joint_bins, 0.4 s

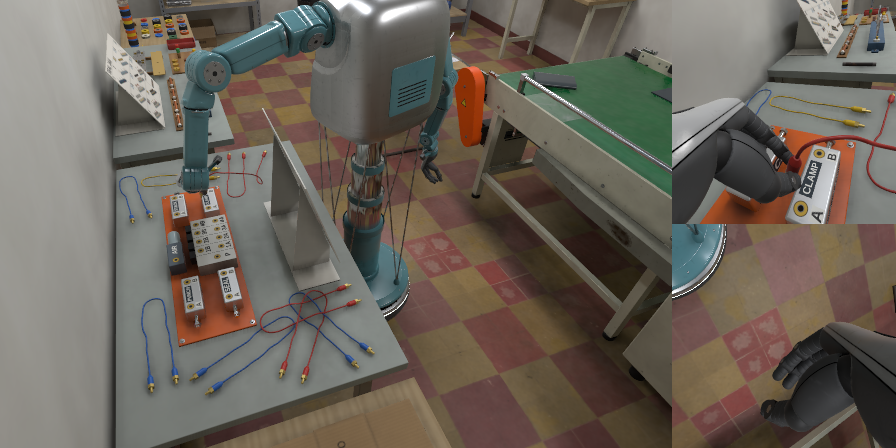R joints -14 19 -17 34 5 -23 13, -22 -416 604, -68 -22 -70, 73 -11 -67, 25, tips 15 27 124, 21 67 125, 4 67 126. L joints 26 87 -125 71 75 62 62, 135 593 917, 25 -46 -85, -90 -44 -3, 3, tips 11 -33 124, 16 -57 125, 6 -45 64. Torso joints 469. Base. Camera -1017 969 1795, 58 -47 -67, -62 -79 2

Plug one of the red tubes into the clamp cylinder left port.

128 128 128 128 128 128 128 67 128 128 128 128 128 128 128 128 128 109 117 125 132 178 154 147 0 128 128 128 128 128 128 128 128 128 128 128 128 128
